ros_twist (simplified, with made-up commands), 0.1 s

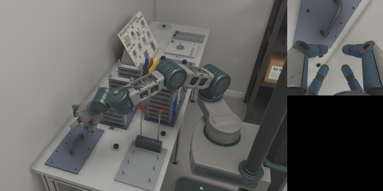R 660 137 137, 59 -22 -78, 74 -26 62, 49, tips 0 -34 158, 34 0 158, 0 34 157, -35 0 157. Base. Camera 136 866 951, 24 -75 -62, -95 -31 1

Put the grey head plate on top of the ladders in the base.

twist: {linear: {x: 0.043, y: 0.068, z: -0.077}, angular: {x: 0.83, y: 0.46, z: -0.37}}
gripper: {position: 0.050}
thumb: {thumb_x: 0.000, thumb_y: 0.000, thumb_z: 0.000}
index: {index_x: 0.000, index_y: 0.000, index_z: 0.000}
middle: {middle_x: 0.000, middle_y: 0.000, middle_z: 0.000}
ring: {ring_x: 0.000, ring_y: 0.000, ring_z: 0.000}
cmd_vel: {linear: {x: 0.000, y: 0.000}, angular: {z: 0.00}}
